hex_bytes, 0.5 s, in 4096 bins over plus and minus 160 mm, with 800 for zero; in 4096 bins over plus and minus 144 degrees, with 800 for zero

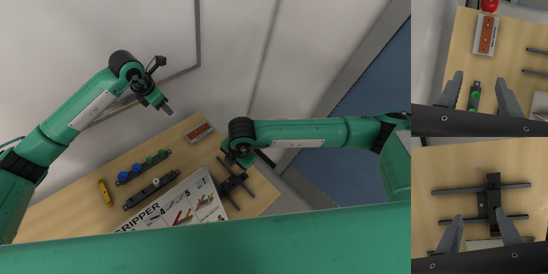R 107 612 303, 5 100 5, 68 1 -73, 48. L -145 489 471, 29 93 22, 63 -1 -78, 48. Base. Camera 742, 0 82 57, 100 0 0

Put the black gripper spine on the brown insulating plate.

75692AA517F97D68389118018057FE800800800914800800800
